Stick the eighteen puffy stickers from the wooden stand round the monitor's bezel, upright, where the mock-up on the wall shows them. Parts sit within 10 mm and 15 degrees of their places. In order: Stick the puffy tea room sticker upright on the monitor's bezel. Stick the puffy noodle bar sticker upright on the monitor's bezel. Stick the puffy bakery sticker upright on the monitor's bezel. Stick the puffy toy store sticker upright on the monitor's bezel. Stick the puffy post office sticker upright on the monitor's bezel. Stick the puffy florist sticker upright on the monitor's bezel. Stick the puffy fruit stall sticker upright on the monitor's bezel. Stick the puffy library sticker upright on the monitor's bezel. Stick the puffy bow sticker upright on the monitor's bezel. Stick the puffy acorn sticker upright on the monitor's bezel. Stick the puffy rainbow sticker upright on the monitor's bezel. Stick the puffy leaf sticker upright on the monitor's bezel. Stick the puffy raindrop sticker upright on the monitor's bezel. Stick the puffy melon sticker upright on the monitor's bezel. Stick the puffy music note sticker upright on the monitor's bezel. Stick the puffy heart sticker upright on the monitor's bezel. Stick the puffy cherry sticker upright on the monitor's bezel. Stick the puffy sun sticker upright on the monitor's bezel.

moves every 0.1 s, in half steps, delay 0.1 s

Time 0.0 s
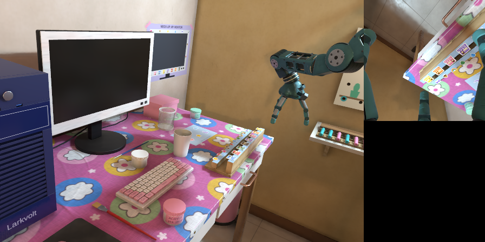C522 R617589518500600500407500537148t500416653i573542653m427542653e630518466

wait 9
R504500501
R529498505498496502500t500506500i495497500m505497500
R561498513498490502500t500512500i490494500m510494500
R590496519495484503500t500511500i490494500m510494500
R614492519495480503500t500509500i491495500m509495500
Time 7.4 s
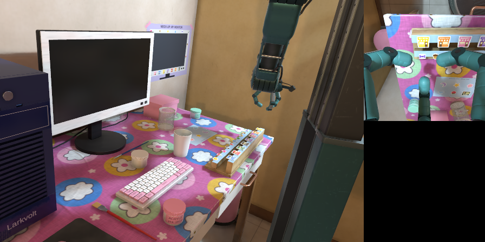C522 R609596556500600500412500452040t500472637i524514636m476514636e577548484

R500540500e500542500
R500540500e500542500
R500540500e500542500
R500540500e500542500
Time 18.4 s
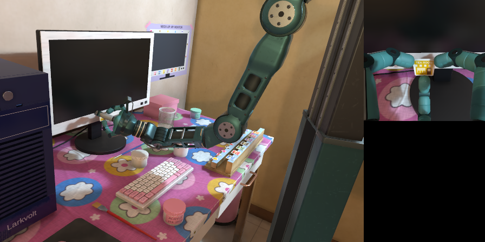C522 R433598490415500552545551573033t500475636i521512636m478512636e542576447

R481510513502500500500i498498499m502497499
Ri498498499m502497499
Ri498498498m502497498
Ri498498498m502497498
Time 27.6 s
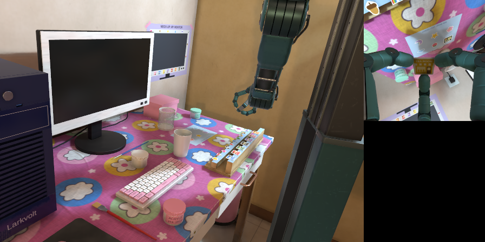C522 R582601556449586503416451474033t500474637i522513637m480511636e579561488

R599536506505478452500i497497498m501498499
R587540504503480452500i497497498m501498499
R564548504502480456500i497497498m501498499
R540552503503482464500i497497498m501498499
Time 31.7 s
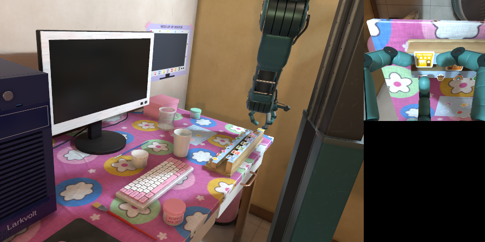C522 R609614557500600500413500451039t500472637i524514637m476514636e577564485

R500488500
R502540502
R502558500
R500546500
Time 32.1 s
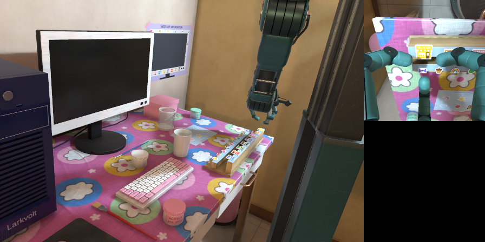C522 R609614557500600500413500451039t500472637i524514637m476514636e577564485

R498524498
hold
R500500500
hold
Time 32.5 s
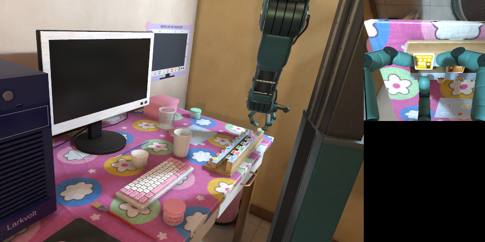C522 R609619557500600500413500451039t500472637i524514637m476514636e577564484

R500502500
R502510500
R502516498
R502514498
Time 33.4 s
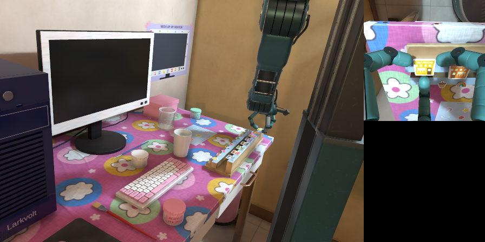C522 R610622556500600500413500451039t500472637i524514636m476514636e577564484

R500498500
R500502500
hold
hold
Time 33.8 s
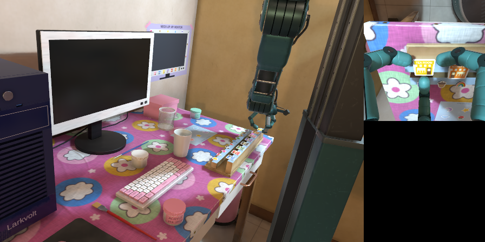C522 R610622556500600500413500451040t500471637i524514637m476514636e577564484

hold
R500498500
R500496500
hold
R500502500
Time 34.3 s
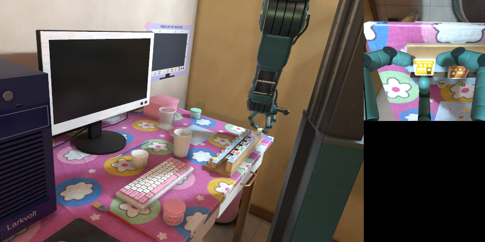C522 R610622556500600500413500451040t500471637i524514637m476514636e577564484

hold
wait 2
Rt500505500i495497500m504497500
hold
Rt500505500i500500499m504497500
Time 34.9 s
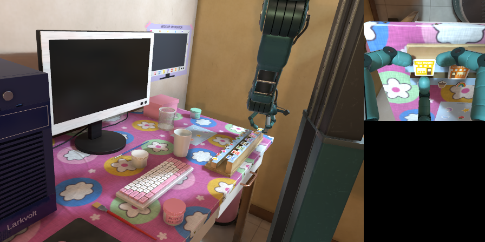C522 R610622556500600500413500451036t500474637i523513637m478513637e577564484

Rt500503500m502499500
Rt500500499i496498498m503498498
Rt500500498
Rt500501498i495497499m503498498
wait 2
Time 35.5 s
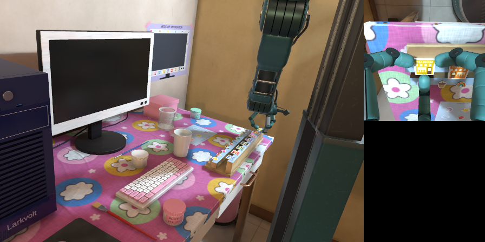C522 R610622556500600500413500451033t500475636i522513637m479512637e577564484

R500496500
R498488500500500502500
R494470501500506510500
R486450499500512520500
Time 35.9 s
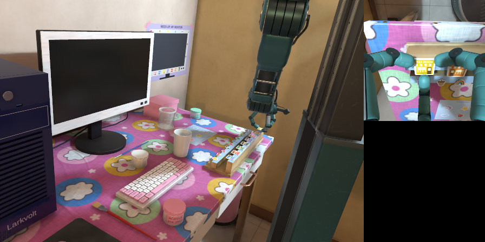C522 R609619556497600500412497453033t500475636i522513637m479512637e577564485

R465436500500516533500
R439434499498520542500
R417444497497522548500
R401456496497522550500
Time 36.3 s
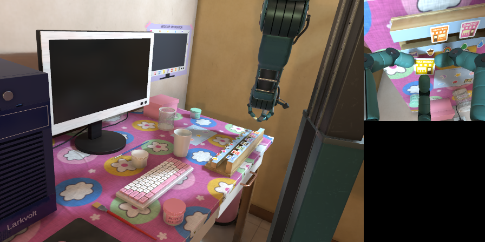C522 R596605556469595502411471465033t500475636i522513637m479512637e580561488

R391464494495520550500
R385470493493520550500
R384474491493520548500
R382476488491518547500
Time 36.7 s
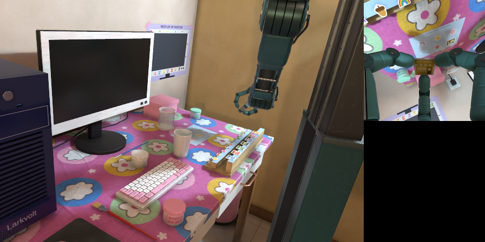C522 R571598555438578506422440480033t500475636i522513637m479512637e577562487

R383478486489518547500
R381480482489518547500t500501500i496497497m502497499
R382482478485518546500i496497497m502497499
R383482474481518545500m502497499
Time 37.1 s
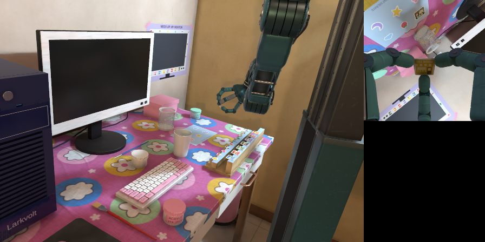C522 R545593551417554511445416495033t500474637i521512637m479512637e572566482

R385484471478516543500t500502499m502497498
R387484465474516542500m502497498
R388486457470516541500m502497498
R389488451466514539500i497497498m502497498
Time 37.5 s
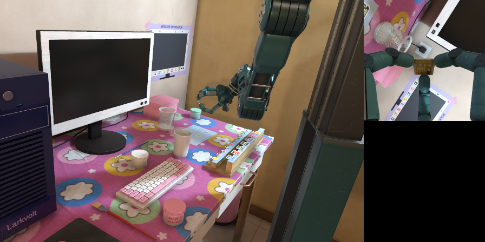C522 R521588544405529514474405517033t500474637i521512636m479512637e566571475

R392490447462512538500i497497498m502497498
R395492442461512535500i497497498m502497498
R399494441459512533500i497497498m502497498
R402494437457510533500m502497499
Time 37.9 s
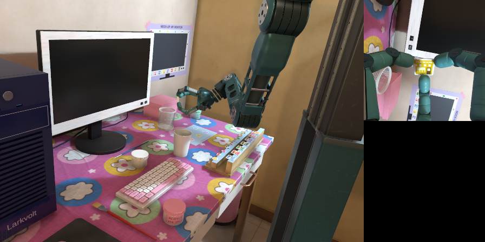C522 R498585532402508518501411545033t500474637i521512636m479512637e561575465

R402496435455508532500m502497499
R405496433453510532500m502497499
R407498432452510530500m502497498
R409498432450508529500m502497498
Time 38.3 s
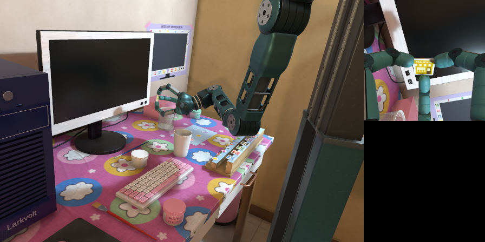C522 R477583518403493525523434571033t500474637i521512636m479512637e558578454

R411498431448506527500m502497499
R413500431448506527500i497497499m502497499
R417502432446508527500i497497499m502497499
R421506434443508524500i497497498m502497498
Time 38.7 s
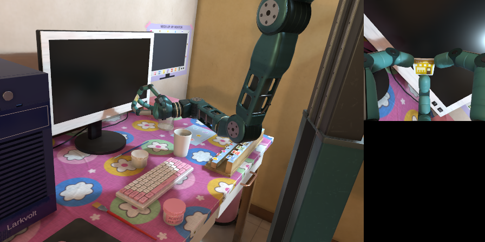C522 R458582504408484535538472588033t500474637i521512637m479512637e557579446

R426514439441506522500i497497498m502497498
R431524444439506519500i497497498m502497498
R433540453441508513500i497497498m502497498
R438552464444506508500i497497498m502497499
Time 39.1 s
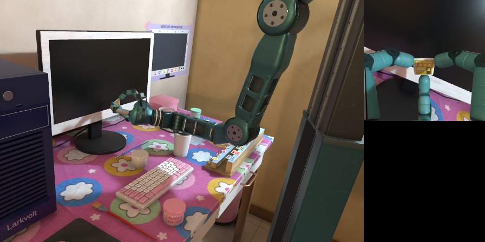C522 R443587492412490546544519588033t500474637i521512637m479512637e553579445

R442554481452504505500i497497498m502497499
R448550496462504507500i497497498m502497499
R458538508472506507500i497497498m502497498
R471526515480508507500i497497498m502497498
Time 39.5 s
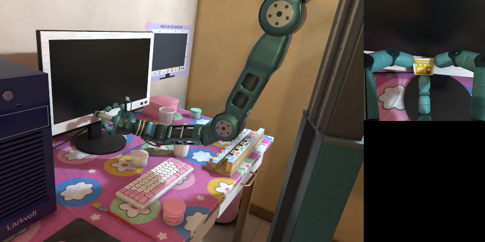C522 R431598491414499551545546577033t500474637i521512637m479512637e541576448

R486512510489504504500i497497498m502497498
Ri497497498m502497498
Ri497497498m502497499
Ri497497498m502497499
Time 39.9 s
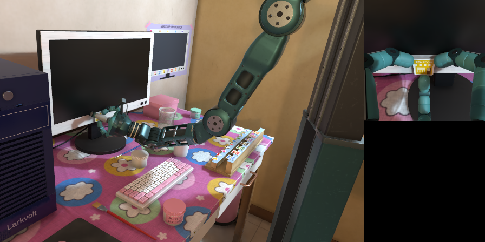C522 R430599492415500553546550574033t500474637i521512637m479512637e538574450

R500502502i497497498m502497499
R495502505i497497498m502497498
R491500506i497497498m502497498
Ri497497498m502497498
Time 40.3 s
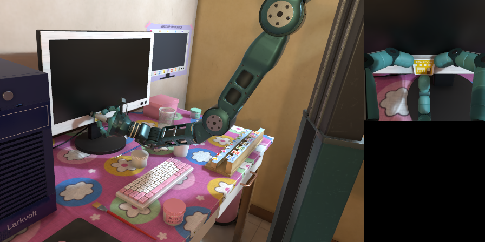C522 R429600493415500552546550574033t500474637i521512637m479512637e536574451

R498500502i497497498m502497498
Ri497497498m502497498
Ri497497498m502497499
Rt500503498i496497497m503496498
Rt500505498i494495496m505495497
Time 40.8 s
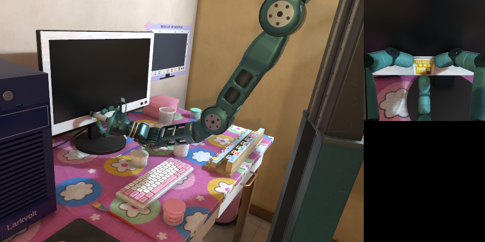C522 R428600493415500552546550574033t500474637i521512637m479512637e536574451

Ri494495496m506495497
R498500502i494495496m506494497
R495500505t500505497i494495496m506494496
Ri493494496m506494496
Rt500506497i492494495m507493496
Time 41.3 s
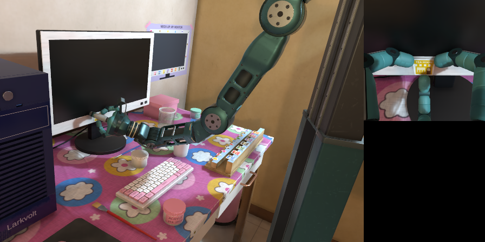C522 R428600493415500552545550574033t500474637i521512636m479512637e535573451

Ri492493494m508493495
Rt500507497i491493494m508492495
R500502502i491493494m508492495
Ri491493495m508492495
Rt500507496i491493494m508492494
R498500502i491493494m508492494
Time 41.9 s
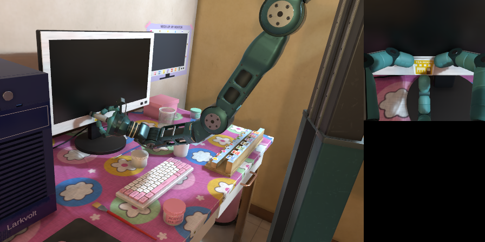C522 R428600493415500552545550574033t500474637i521512637m479512637e536573451

Rt500506497i493494495m507493496
Rt500503499i497497498m503497498
R495500503t500499500i501500500m499500500
hold
Rt500498500i502501500m498501500
hold
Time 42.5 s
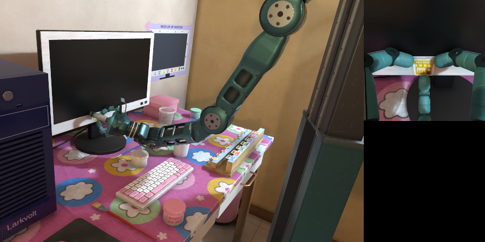C522 R428600493415500552546550574034t500474636i522513636m478512636e535573451

hold
Rt500498501i502501501
hold
Rt500498501m498501501
R498498500i502501501
Ri502501502
Rt500498502
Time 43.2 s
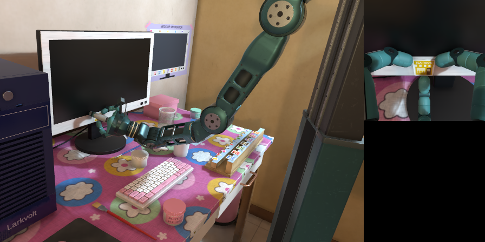C522 R428600493415500553546550574038t500472637i523513636m477513636e535573451

hold
Rm500500501
R498500502
R498502502t500499501m501500500
hold
R498504502
Rt500499500
hold
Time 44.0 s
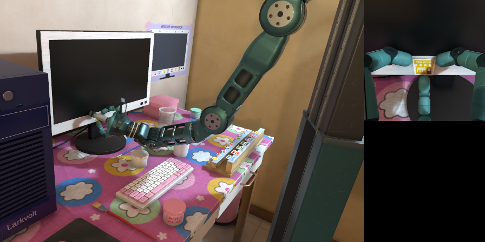C522 R428600493415500552545550574038t500472637i524514637m477513637e535573451

hold
R500500498t500497500i503502501m498501500
R509498496498500500500
R526484493494498499500t500499500i503502500m498501500
R546466492490494500500t500501499i500500499
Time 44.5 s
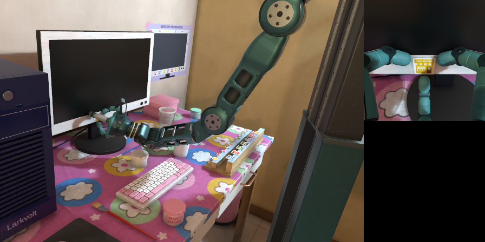C522 R430600493415501552546551573043t500469637i526515638m476514637e540575449

R569450513484494501500
R584442538479498504500
R590446562477500504500t500501500
R594460572475500502500
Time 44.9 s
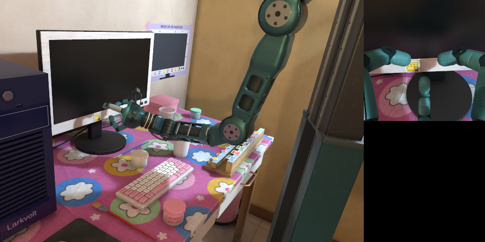C522 R445589497413507549543561567043t500470636i526515637m475514637e556579443

R600478574476502500500
R605494568476504496500
R610504563477506494500
R611510557479506492500
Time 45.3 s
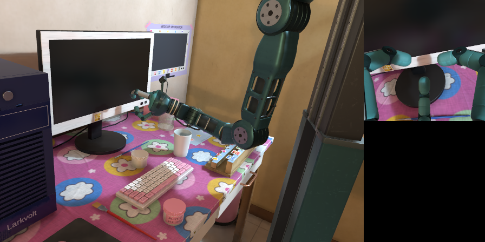C522 R468586513414518549546570555042t500471636i526515637m475514637e562579440

R614514554478508490500
R614516554476510487500
R615518550476510487500
R615518548476510485500
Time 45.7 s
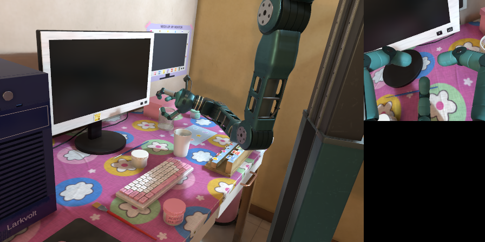C522 R493589524419533549554574539042t500471636i526515637m475514637e563580439

R616518544477510481500
R616518542475510479500
R617518540473512479500
R619518536473514479500
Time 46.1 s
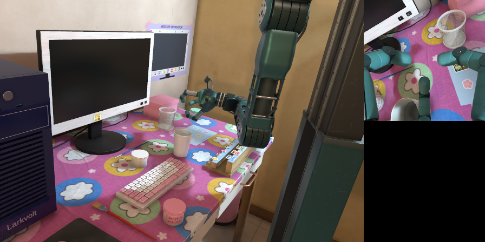C522 R519594533429552547566572521042t500471636i526515637m475514637e565579446

R618518532474514477500
R618518530474514477500
R619516528472514474500
R618516524472516474500
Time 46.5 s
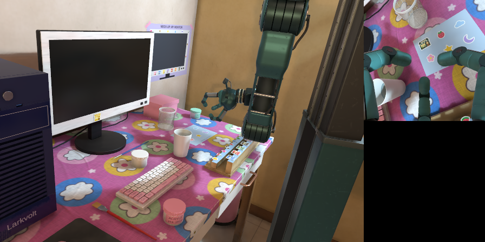C522 R546599540444571542579562500042t500471636i526515637m475514637e571577456

R618514522473518473500
R618516520471518472500
R617518518471520470500
R614520513471520470500
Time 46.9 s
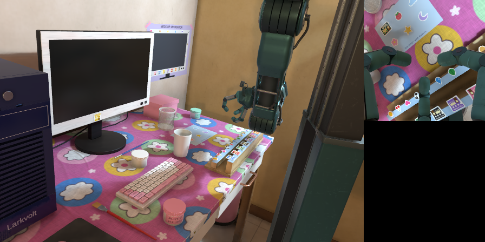C522 R573603544465588530588543477042t500471636i526515637m475514637e580573467

R606524510469520470500
R596530508471520470500
R572540507473520473500
R548548507476516477500
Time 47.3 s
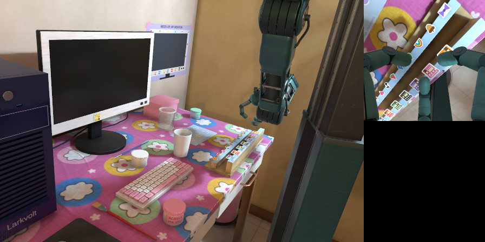C522 R596609545488598513589516457042t500471636i526515637m475514637e586567475

R526548505483510483500
R512540502488506488500
R502524500493504493500
R500508500
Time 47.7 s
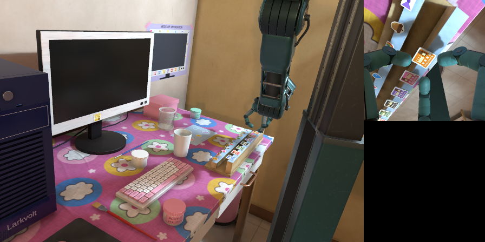C522 R601619546500600500586500450042t500471636i526515637m475514637e586565479

hold
hold
R500508500
R502516498
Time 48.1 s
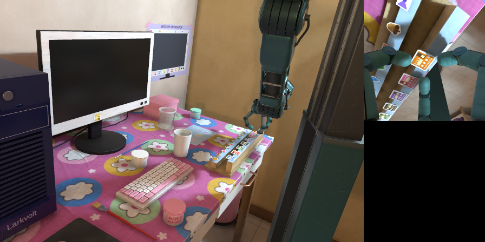C522 R601619546500600500586500449042t500471636i526515637m475514637e586565478

R502516498
R500510500
R500504500
hold
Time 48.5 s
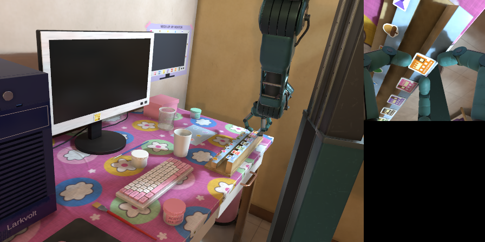C522 R602622546500600500586500449042t500471636i526515637m475514637e586566478

hold
R500498500m499500500
R500494500
R498496500
R498502500
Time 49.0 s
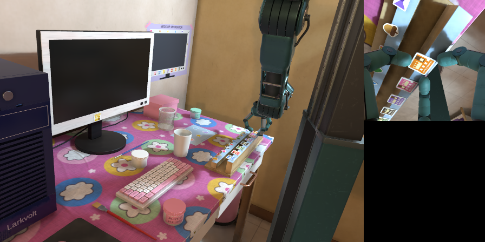C522 R602621546500600500586500449042t500471636i526515637m475515637e586566478

hold
hold
hold
Rt500505500i496497500m504497500
hold
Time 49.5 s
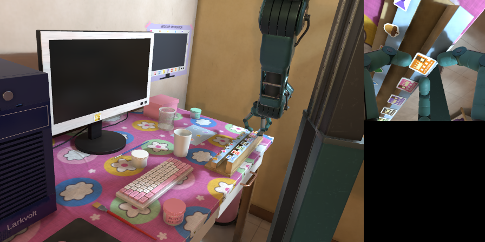C522 R601622546500600500586500449041t500472636i525514637m475514637e586566478

Rt500505500i496497500m504497500
Rt500503500i496497500m504497500
Rt500498500i496497500m504497500
Rt500499499i498499499m502499499
Rt500501498i497498497m503498497
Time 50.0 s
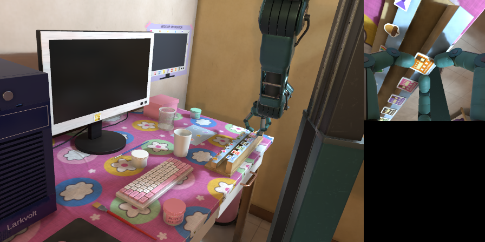C522 R601622546500600500586500449033t500474636i521512638m479512637e586566478

hold
Rm502499498
R500500500
hold
